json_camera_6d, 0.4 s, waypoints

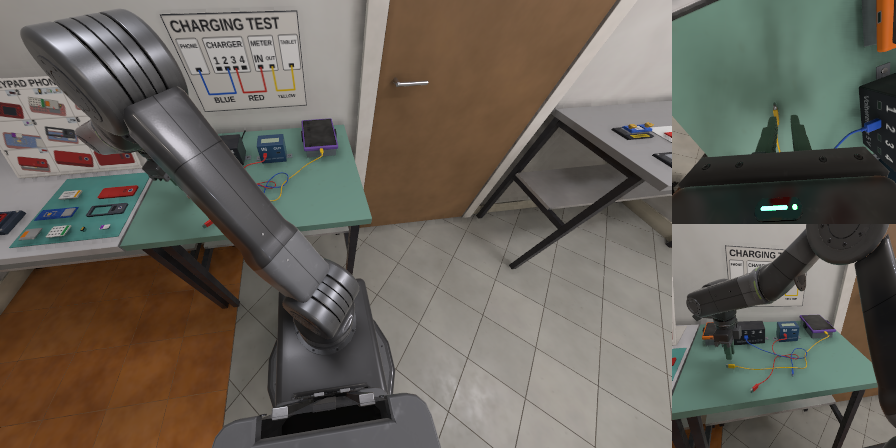R -480 -128 716, 2 52 86, 12 -85 51, 19. Base. Camera 1395, 0 -60 -80
{"arm": {"position": [-0.480, -0.128, 0.716], "rotation": [-0.992, -0.095, 0.078, 0.122, -0.850, 0.512], "gripper": 0.019}, "base": [0.000, 0.000, 0.000]}

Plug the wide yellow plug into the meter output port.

{"arm": {"position": [-0.473, -0.119, 0.738], "rotation": [-0.995, -0.079, 0.060, 0.097, -0.901, 0.422], "gripper": 0.019}, "base": [0.000, 0.000, 0.000]}
